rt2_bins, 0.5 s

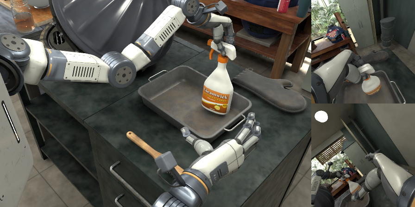R 506 99 325, 4 100 -8, 96 -1 28, 96, tips 15 -23 118, 21 117 118, 4 117 119, -13 117 115, -28 114 95. L 597 497 274, 35 -14 -93, -64 -76 -13, 18, tips 15 -26 125, 20 -60 125, 4 -58 126, -13 -55 121, -28 -54 109. Camera 383 -371 781, -1 76 -65, 100 1 0

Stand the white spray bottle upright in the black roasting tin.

0 128 128 128 128 128 128 0 128 128 128 128 128 128 128 128 128 128 128 128 128 128 128 128 128 113 128 128 128 247 128 128 128 128 128 128 128 128 128 128 128 128 128 128 128
